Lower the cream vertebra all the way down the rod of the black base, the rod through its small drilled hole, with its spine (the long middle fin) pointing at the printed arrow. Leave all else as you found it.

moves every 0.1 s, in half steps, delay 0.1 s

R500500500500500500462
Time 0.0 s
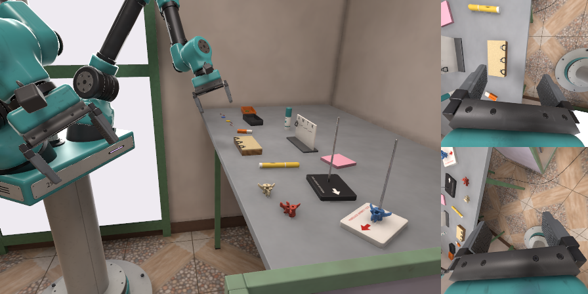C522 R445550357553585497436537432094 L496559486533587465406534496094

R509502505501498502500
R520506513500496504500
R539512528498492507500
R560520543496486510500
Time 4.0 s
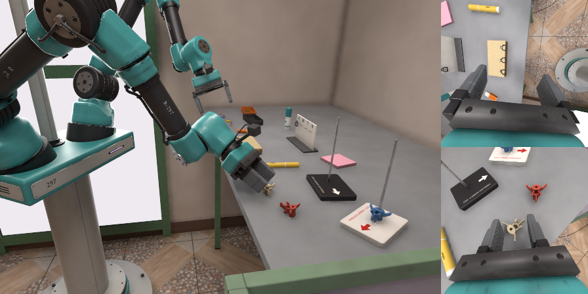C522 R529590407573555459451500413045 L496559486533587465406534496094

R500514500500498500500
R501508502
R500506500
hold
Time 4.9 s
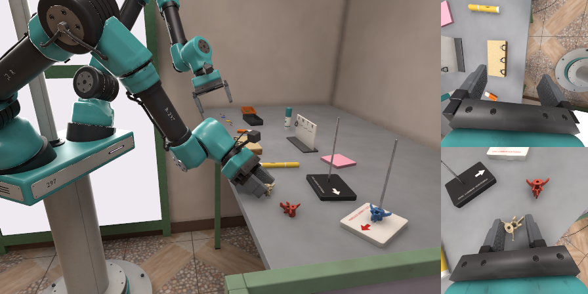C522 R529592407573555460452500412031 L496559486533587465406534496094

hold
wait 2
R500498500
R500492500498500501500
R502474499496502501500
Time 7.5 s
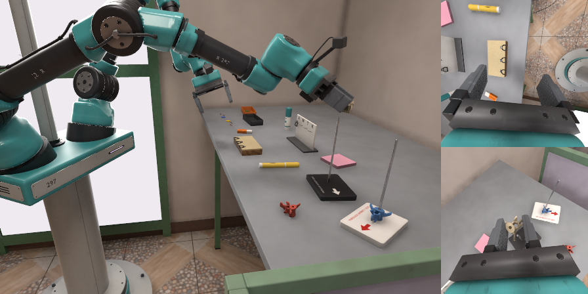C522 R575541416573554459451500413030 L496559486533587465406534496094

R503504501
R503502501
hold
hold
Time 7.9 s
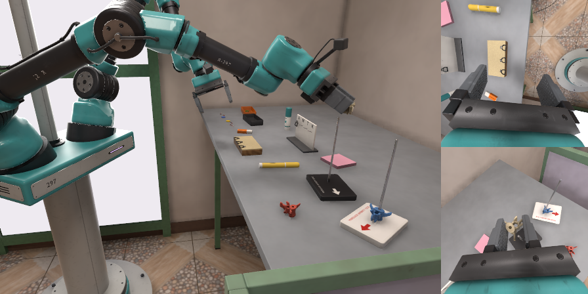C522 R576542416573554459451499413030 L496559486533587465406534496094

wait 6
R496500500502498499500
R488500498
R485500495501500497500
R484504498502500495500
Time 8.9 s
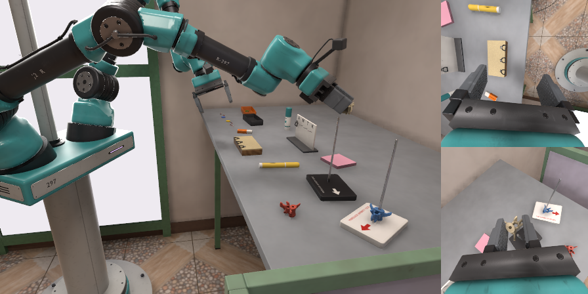C522 R574542416574554460452500412030 L496559486533587464406534496094

R486504497
R491506499
hold
R500502500
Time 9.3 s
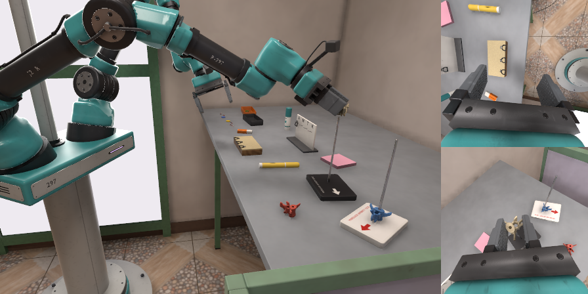C522 R571543416575553460452502413030 L496559486533587464406534496094

hold
hold
hold
R500502500
R500506500499500498500
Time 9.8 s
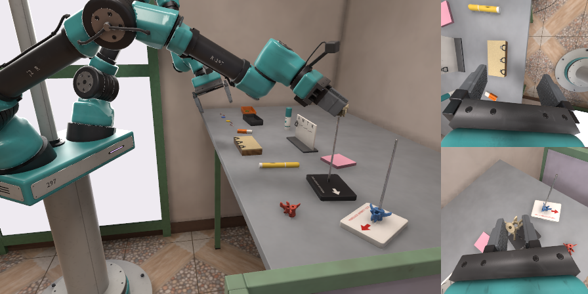C522 R572543416575553460452502413030 L496559486533587465406534496094

R500508500
R500510500
R500508500
hold
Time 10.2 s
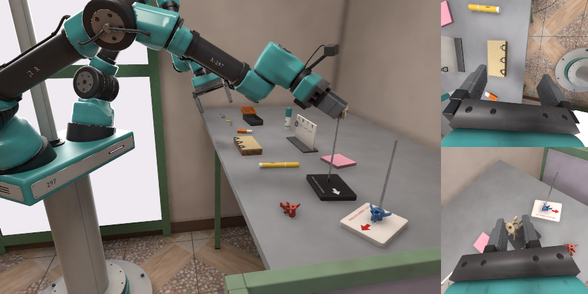C522 R572545416575552460452502413030 L496559486533587465406534496094

hold
R500502500
R500508500
R500518500
R500530500
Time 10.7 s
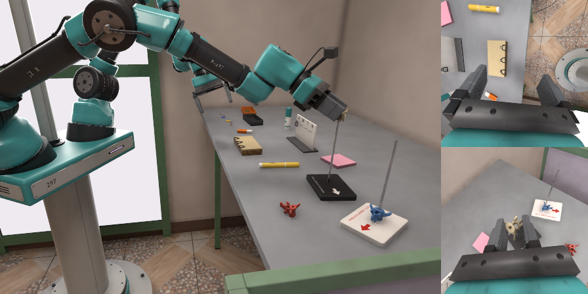C522 R572547416575552460452502413030 L496559486533587465406534496094

R500548500
R500564500
R501576497
R500580500
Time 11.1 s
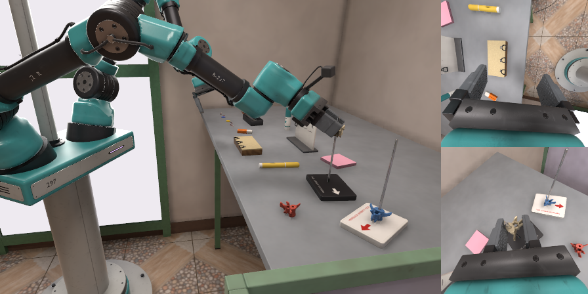C522 R572562416575552460452502413030 L496559486533587465406534496094

R500588500
R500584500
R500578500
R500566500
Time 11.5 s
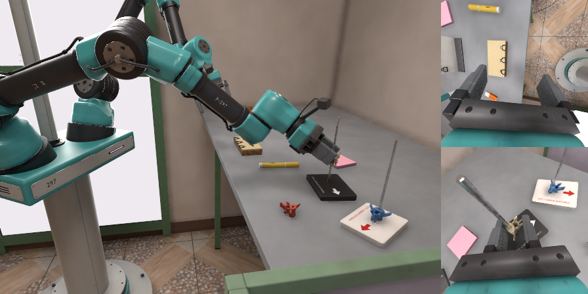C522 R571580416575552460452502413030 L496559486533587465406534496094

R502552499
R500536500
R500524500
R500518500
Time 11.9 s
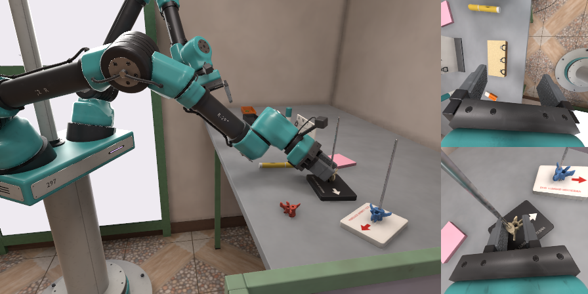C522 R571587416575552460452502413030 L496559486533587465406534496094

R500510500
R499506498
R499504498
R500504500
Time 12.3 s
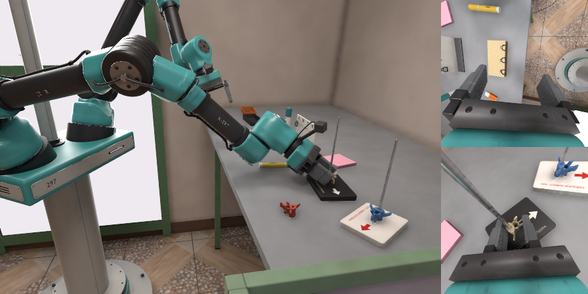C522 R571589416575552460452503412030 L496559486533587465406534496094

hold
hold
R500500500500500500515
hold
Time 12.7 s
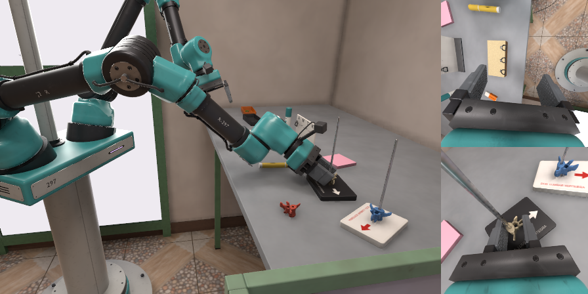C522 R571589416575552460452502413035 L496559486533587465406534496094

hold
hold
hold
R500496500
R500492500
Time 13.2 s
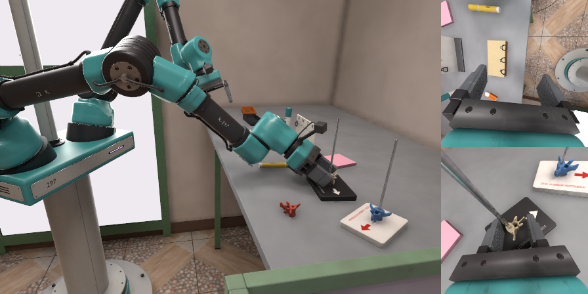C522 R571589416575552460452502413045 L496559486533587465406534496094

R498478501
R494464502
R483446511
R469438519
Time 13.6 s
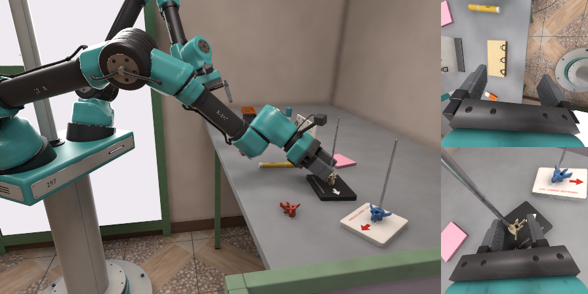C522 R570582417575552460452503413045 L496559486533587465406534496094

R453438527
R444454533
R452470530
R464480523
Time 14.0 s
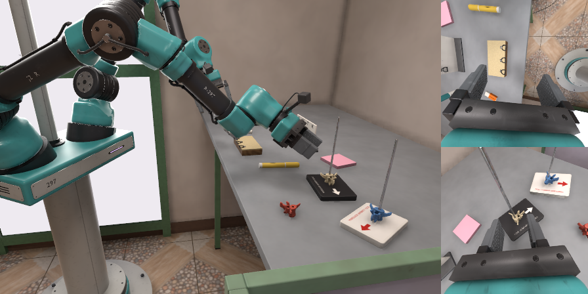C522 R559571423575552460452503412045 L496559486533587464406534496094

R475488514
R482490509
R490496506
R493496505
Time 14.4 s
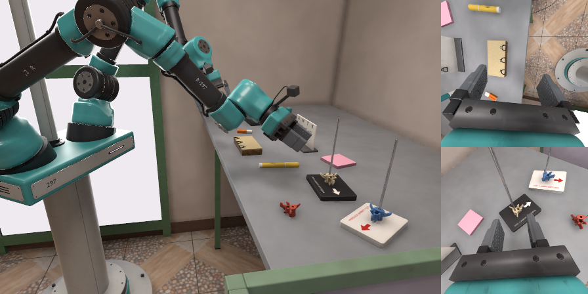C522 R555568425575552460452502413045 L496559486533587464406534496094

hold
R499498503
hold
R498500501
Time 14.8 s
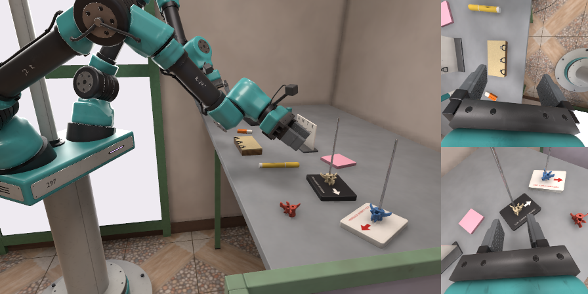C522 R554568426575552460452502413045 L496559486533587465406534496094

hold
hold
hold
hold
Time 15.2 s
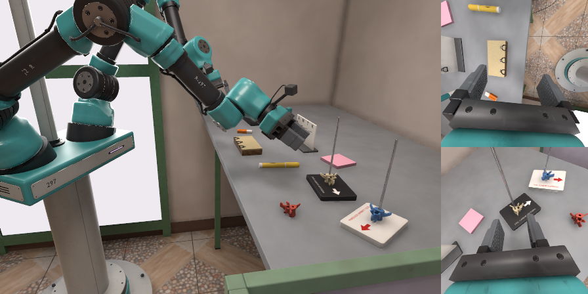C522 R554568426575552460452502413045 L496559486533587465406534496094

hold
hold
hold
hold
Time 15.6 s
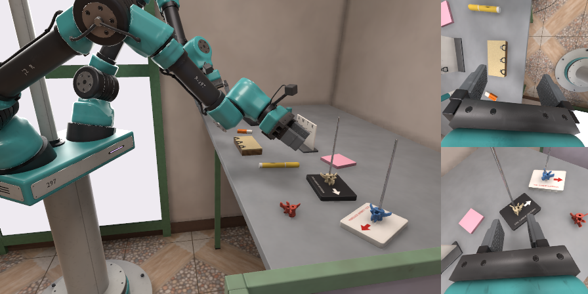C522 R554568426575552460452502413045 L496559486533587465406534496094

hold
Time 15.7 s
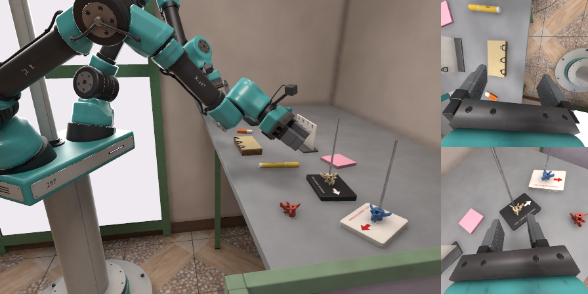C522 R554568426575552460452502413045 L496559486533587465406534496094

hold
hold
hold
hold
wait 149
done
